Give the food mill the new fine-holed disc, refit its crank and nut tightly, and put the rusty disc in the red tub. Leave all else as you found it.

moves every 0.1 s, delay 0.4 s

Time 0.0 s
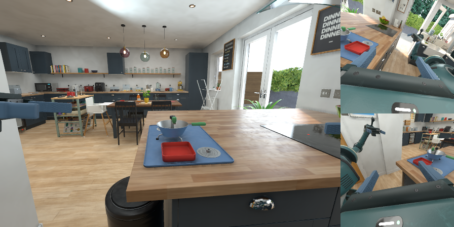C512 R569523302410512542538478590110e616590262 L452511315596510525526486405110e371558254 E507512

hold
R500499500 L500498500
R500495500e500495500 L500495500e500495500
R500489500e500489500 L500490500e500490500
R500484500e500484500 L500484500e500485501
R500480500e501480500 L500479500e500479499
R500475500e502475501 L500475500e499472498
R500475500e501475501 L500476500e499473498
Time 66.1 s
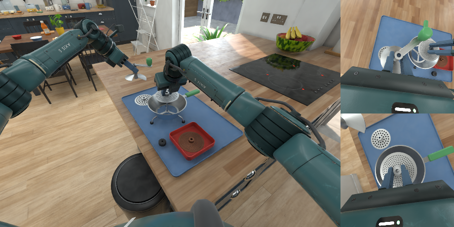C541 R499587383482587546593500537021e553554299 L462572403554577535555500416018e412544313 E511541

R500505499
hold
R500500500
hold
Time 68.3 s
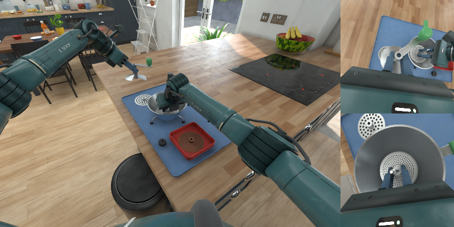C541 R499609383481586547593500537024e552565296 L462572403554577535555500416018e411544313 E511541

hold
R501490498
R502478496 L501500499500501500500
R503465493 L504500497500504499500
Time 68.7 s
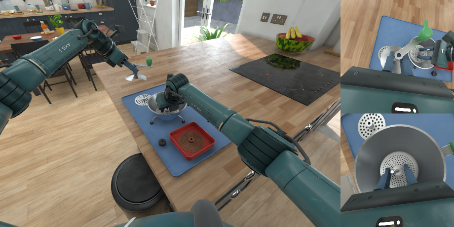C541 R499609383481586547593500537036e552565296 L462572403554577535555500416018e412544313 E511541

R505458491 L509500495500508499500
R512455490500502500500 L514501492500512500500
R522459488501504500505 L518501489501515500500
R535472486503506500500e535505497 L520501487501517499500
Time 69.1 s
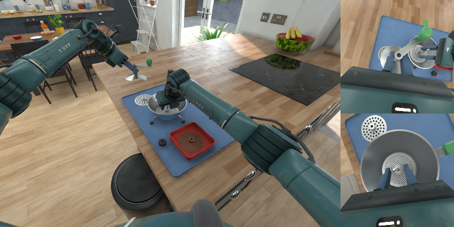C541 R500603382481586547593500537036e554564296 L462572402554577534554500416018e412544313 E511541

R545486485504508501504 L521501486500518500500
R552495485503510501500 L521501487499519500500
R553497485503510501503 L521501487500519500500
R553497485504510500500 L521501486500518499500
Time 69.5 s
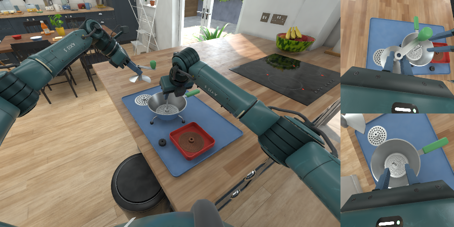C541 R506585377483586549594500534041e562560298 L468573399560576524538500407018e415545315 E511541

R552497485504510500504 L520501486500518499500
R552497485504511501500 L521501486500518500500
R552498485504510501503 L523502485500518500500
R553497485504510500500 L528505483500516500500
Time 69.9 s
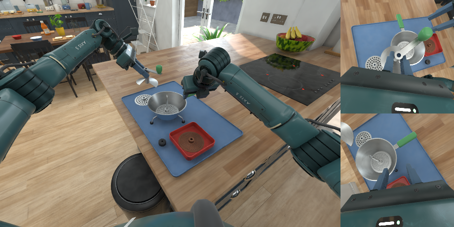C541 R527582371489582556598499521048e580565293 L477573394564576507511500401018e422544318 E511541

R552497485504510500503 L530507482500514500500
R549497486504510500500e528506474 L527507484500508500500
R544497487503508500500 L521506489
R534498490502507500500 L510504494
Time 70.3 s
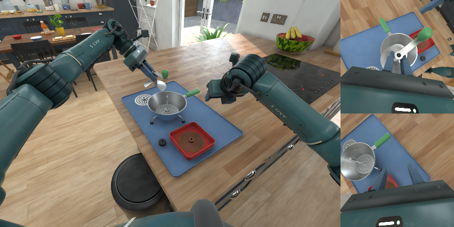C541 R548581365497578562600499506055e597569284 L486574388565576490485500401018e432543321 E511541

R524498493502505501500 L503501498
R513499496
R505500499500501500503
hold
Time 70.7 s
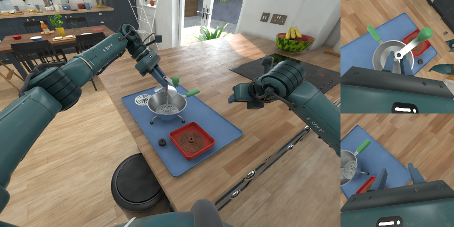C541 R568579359505575566600499493058e609571273 L497577382563576484476500403018e436545321 E511541

hold
hold
hold
hold
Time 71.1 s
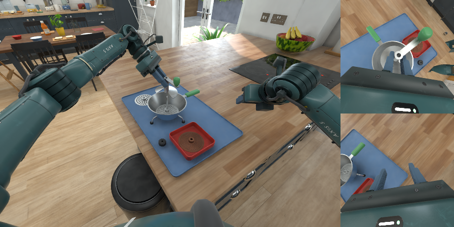C541 R573579357507574567599500490061e613571269 L497577382563576484476500403018e436546321 E511541

hold
L500501500
L500503500
L500505500
L500506500
L500506500
L500505500
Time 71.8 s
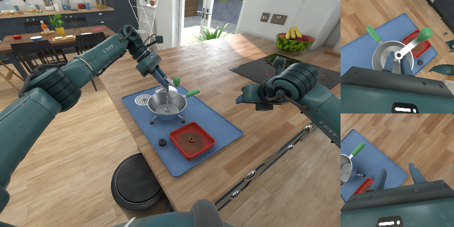C541 R573579357507574567599500490061e613571270 L497577382563576484476500403018e436546321 E511541

L500505500
L500505500
L500505500
L500505500
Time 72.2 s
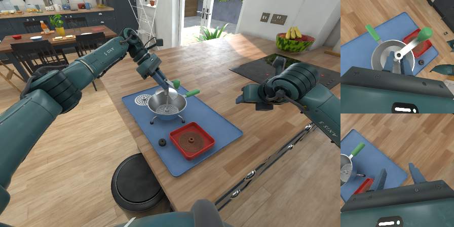C541 R573579357507574567599500490061e613571270 L497580382563576484476500403018e436547321 E511541

L500506500
L500506500
L500506500
L500505500
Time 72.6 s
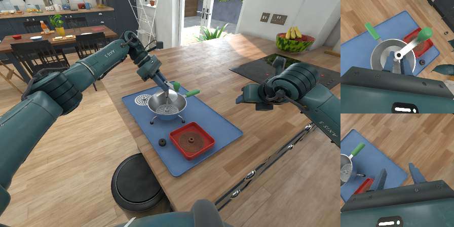C541 R573579357507574567599500490061e613571270 L497582382563576484476500403018e436548321 E511541

L500504500
L500500500
hold
hold
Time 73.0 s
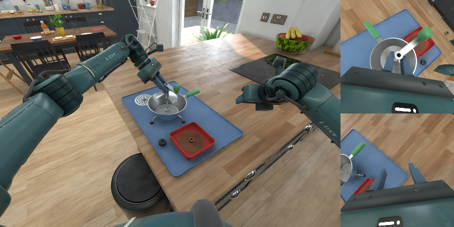C541 R573579357507574567599500490061e613571270 L497584382564576484476500403018e436549321 E511541

hold
hold
hold
L499498499
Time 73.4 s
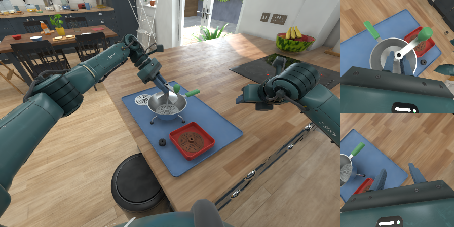C541 R573579357507574567599500490061e613571270 L497584382563576484476500403018e436549321 E511541

hold
L500499499
hold
L501502499
L500504499
L500503500
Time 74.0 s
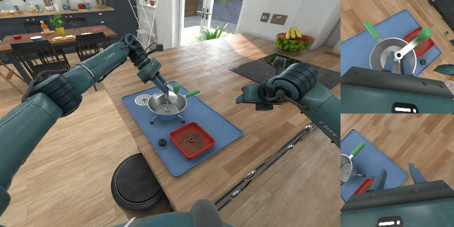C541 R573579357507574567599500490061e613571270 L497584382563576484476500403018e436549321 E511541

hold
hold
L500500501
L500498502
hold
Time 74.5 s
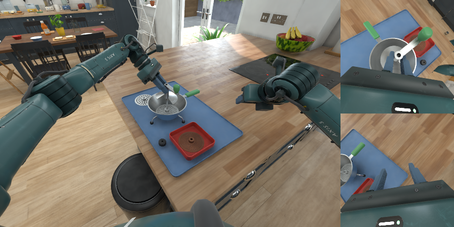C541 R573579358507574567599500490061e613571270 L497584382564575485476500403018e435549321 E511541

L500500501
L500503500
L500504500
hold
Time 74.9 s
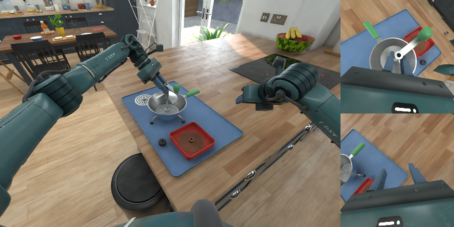C541 R573579357507574567599500490061e613571270 L497584382563576484476500403018e436549321 E511541

hold
L499500499
L499498498
hold
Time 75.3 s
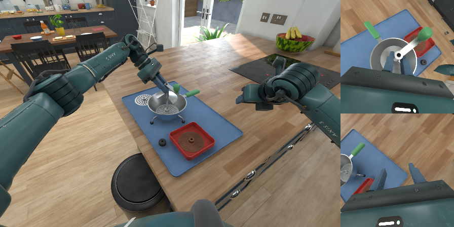C541 R573579358507574567599500490061e613571270 L497584382564576485476500403018e436549321 E511541

L499500499
L499502500
L499503500
L499503500
hold
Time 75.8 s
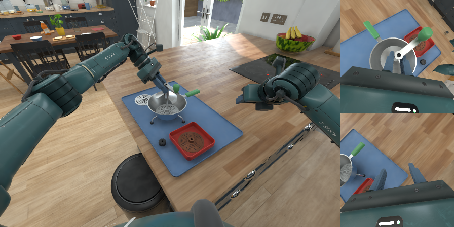C541 R573579357507574567599500490061e613571269 L497584382563576484476500403018e435549321 E511541

hold
L501500500
L502498501
hold
L501500500
L500502500
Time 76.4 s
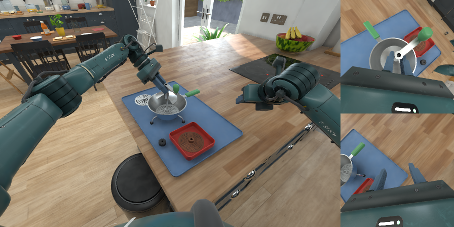C541 R573579358507574567599500490061e613571270 L497584382564575485476500403018e435549321 E511541

L500503500
L500502500
hold
hold
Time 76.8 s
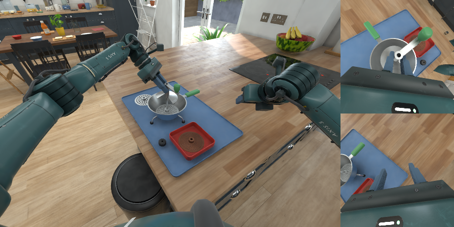C541 R573579357507574567599500490061e613571270 L498584382563576484476500403018e436549321 E511541

L500511500
L500522500
L500529500
L500528500
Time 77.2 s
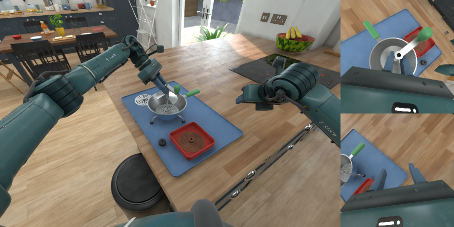C541 R573579357507574567599500490061e613571270 L498585382563576484476500403018e436549321 E511541

L501524500
L501518500
L500509500
L500503500
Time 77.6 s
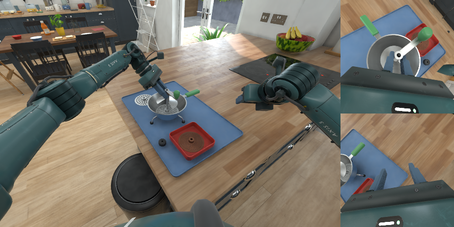C541 R573579357507574567599500490061e613571270 L497592382563576484476500403018e437553320 E511541

hold
hold
L500500500500501499520
hold
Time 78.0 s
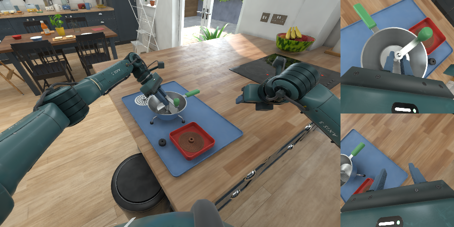C541 R573579357507574567599500490061e613571270 L497600382563576484476500403018e438556320 E511541

L500500500500500500500
hold
hold
hold
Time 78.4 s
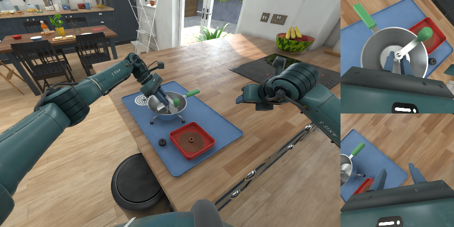C541 R573579357507574567599500490061e613571270 L498600382564575484475500403022e438556320 E511541

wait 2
L495489501
L490478501500499501504
L484468496499496505500
L481467488497491510500
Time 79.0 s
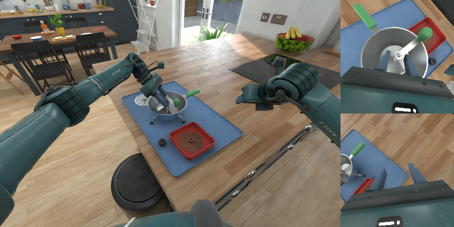C541 R573579357507574567599500490061e613571270 L498600382563576484476500403038e438556320 E511541

L483473476495485516500
L487484465494480522500
L491495459494476524500
L494501458496474524504
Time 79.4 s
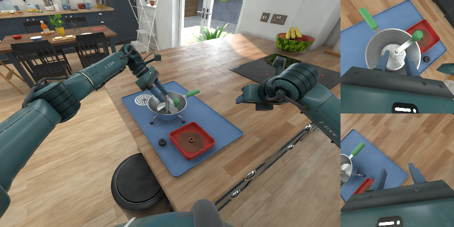C541 R573579357507574567599500490061e613571269 L493591381560578486480498402042e433553320 E511541

L498509457497473524500
L501514457499473524505
L505523458500475521500
L508530460500478517500
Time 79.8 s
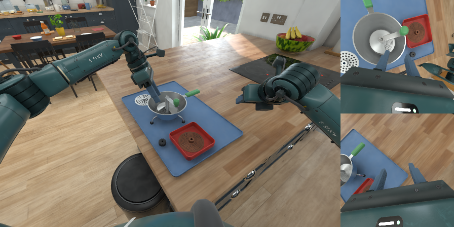C541 R573579357507574567599500490061e613571270 L488585366538592493512488401042e419547317 E511541

L509538469499486511500
L509543479
L506538490
L503528496
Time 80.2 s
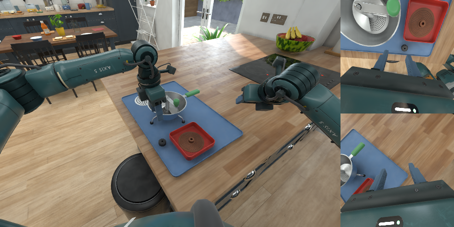C541 R573579357507574567599500490061e613571270 L489592349507600500549497413047e418544316 E511541

L501515499
hold
hold
hold
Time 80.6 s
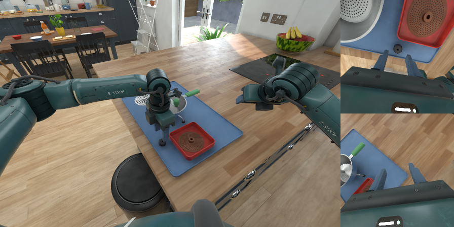C541 R573579357507574567599500490061e613571270 L492608341500600500556500417047e422550317 E511541

hold
L500506500500500500497
L500513500500500500495
L500517500
L500515500
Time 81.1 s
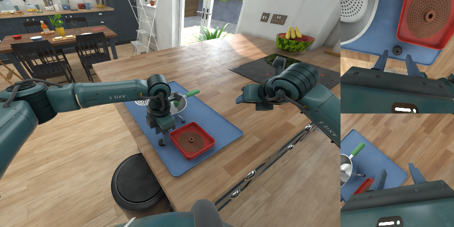C541 R573579357507574567599500490061e613571270 L492611341500600500556500417047e422552317 E511541

L500514500
L500512500
L500507500
hold
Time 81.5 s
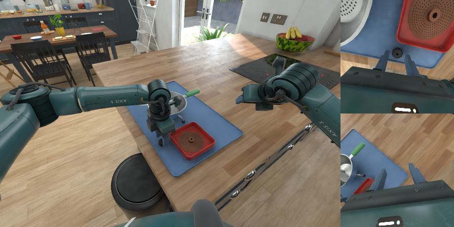C541 R573579357507574567599500490061e613571270 L492616341500600500556500417042e422554317 E511541

hold
L500500500500500500481
hold
hold
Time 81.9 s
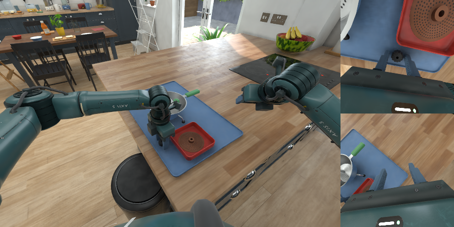C541 R573579357507574567599500490061e613571270 L492620341500600500556500417042e423556317 E511541

hold
hold
hold
L500500500500500500494
hold
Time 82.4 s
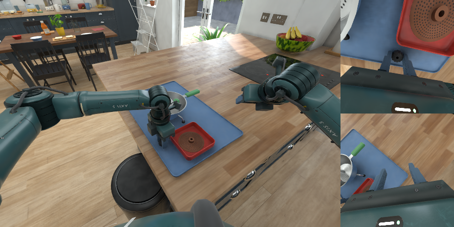C541 R573579357507574567599500490061e613571270 L492620341500600500556500417029e423556317 E511541

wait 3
L500492501500489500500
L500483501500477500500
L500473502500465500500e499488502
L500467503500456500500e498486502
L500461504500450499500e501484503
L500461504500448500500
L500462506499447500500
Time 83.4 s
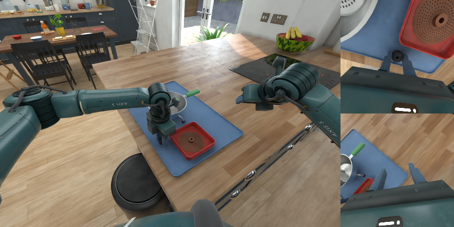C541 R573579357507574567599500490061e613571270 L492617341500600500568500427028e422555317 E511541

L500466509499447500500
L501470514500446499500
L502475518500447500500
L503479524500447500500
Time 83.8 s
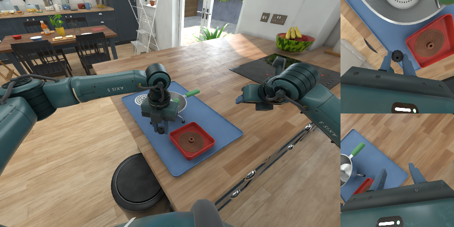C541 R573579357507574567599500490061e613571270 L492601342500600500599500486028e422549318 E511541

L503484529499446500500
L504488533500447499500
L504491536500447500500
L504493538500447500500
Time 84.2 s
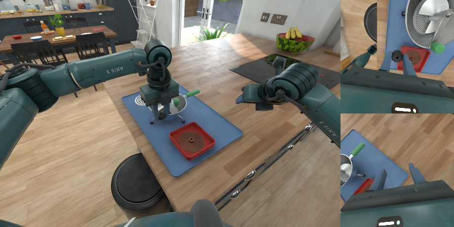C541 R573579357507574567599500490061e613571270 L493589348500600500581500558028e425544319 E511541

L504495539500448500500
L504500540501452500500
L504505538501459500500
L503511529500475500500
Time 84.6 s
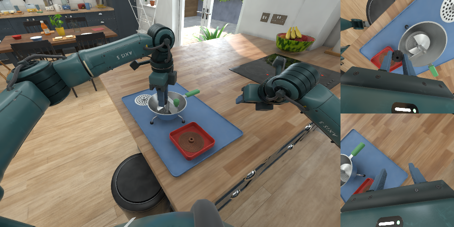C541 R573579357507574567599500490061e613571270 L494583361500600499517501599028e433540321 E511541

L503514519
L501511510501499500500
L500505504
hold
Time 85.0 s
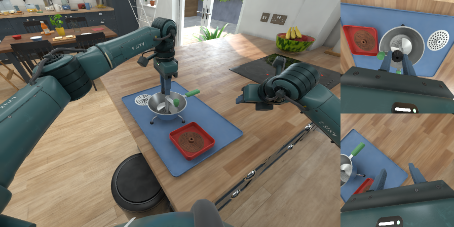C541 R573579357507574567599500490061e613571270 L495582378500600499451501587028e447538322 E511541

hold
hold
L501501500
L502502500
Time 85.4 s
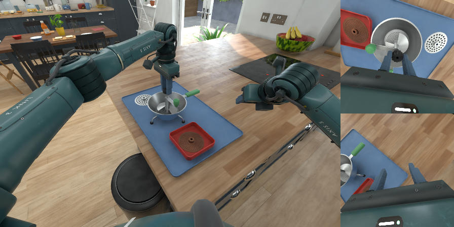C541 R573579357507574567599500490061e613571270 L496586383500600499443500582028e453539322 E511541

L503503500
L501504500
L500505500
L500506500
L500506500
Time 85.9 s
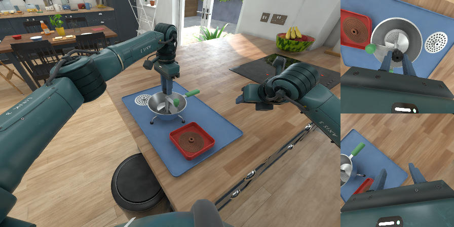C541 R573579357507574567599500490061e613571270 L496586383500600499443500582028e454539322 E511541

L500506500
L500500500
hold
hold
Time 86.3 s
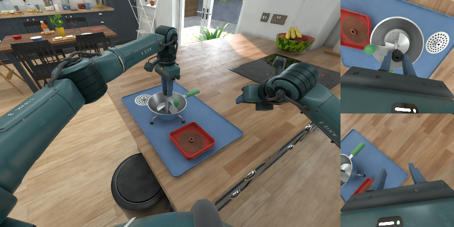C541 R573579357507574567599500490061e613571270 L496588383500600500443500583028e454540322 E511541

hold
hold
hold
L500499499
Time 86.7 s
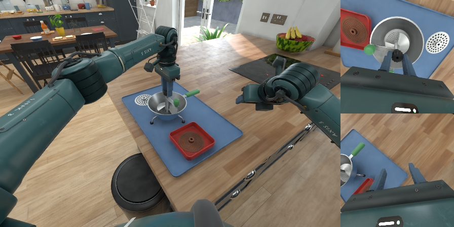C541 R573579357507574567599500490061e613571269 L496588383500600500444500583028e454540322 E511541

L500498498
L500499498
L500501499
L500503500
L500504500
hold
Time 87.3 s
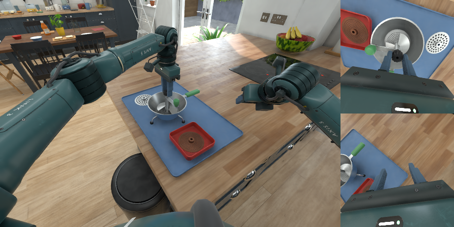C541 R573579357507574567599500490061e613571270 L496588382500600500444500583028e453540322 E511541

L500501500
hold
hold
hold
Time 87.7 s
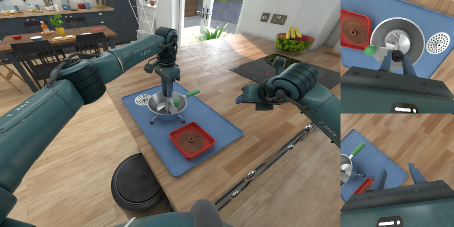C541 R573579357507574567599500490061e613571270 L496589382500600499444500583028e453540322 E511541

L500502500
L500503500
L500504500
L500504500
L500505500
L500500500
hold
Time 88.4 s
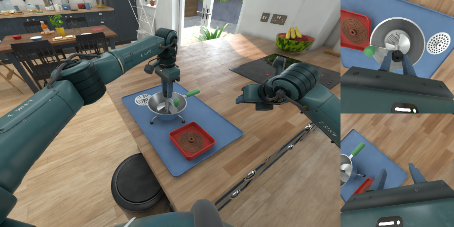C541 R573579357507574567599500490061e613571270 L496590382500600500444500583028e453541322 E511541

hold
hold
hold
hold
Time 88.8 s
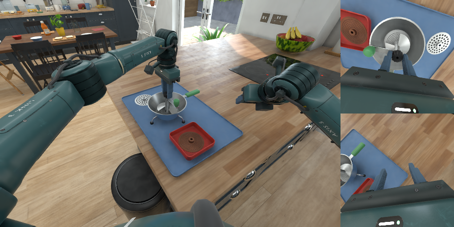C541 R573579358507574567599500490061e613571270 L496590382500600500444500583028e453541322 E511541

L500500500500524500500
L500501500500549500500
L500501500500561500500
L500501500500561500500
L500501501500562500500
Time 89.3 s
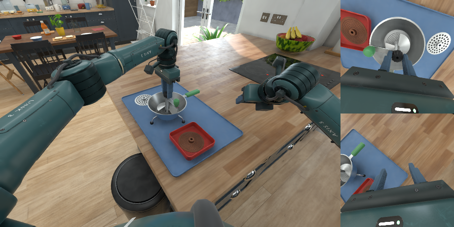C541 R573579357507574567599500490061e613571270 L496590382500600500446500584028e453541322 E511541

L500501501500562500500
L500501501501562500500
L500502501501562500500
L500502501501562500500
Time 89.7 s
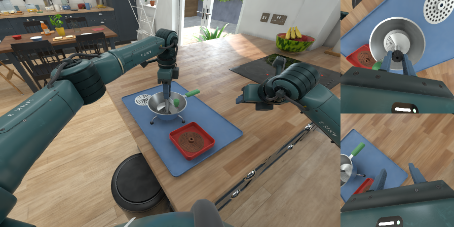C541 R573579358507574567599500490061e613571270 L496590382500600500528501596028e453540322 E511541

L500501502501561500500
L501501502501561500500
L501502502501561500500
L501502502501562499500
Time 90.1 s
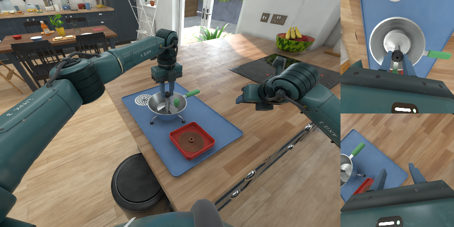C541 R573579358507574567599500490061e613571270 L496590382499600500592501539028e452540322 E511541

L501502502500562499500
L501502501500562500500
L502502501501561499500
L502502501500562499500
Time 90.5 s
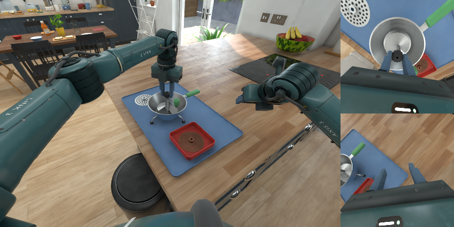C541 R573579358507574567599500490061e613571270 L496590382499600500589501454028e452540323 E511541

L502502501500562499500
L502502500500562500500
L502502500501561500500
L502502500500562499500
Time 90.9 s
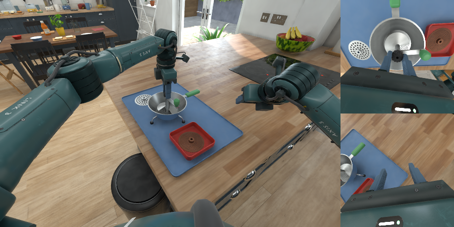C541 R573579357507574567599500490061e613571270 L496590382500600500520500402028e452539322 E511541

L502501500500562500500
L502501499500562500500
L502501499500562500500
L501501499500562500500
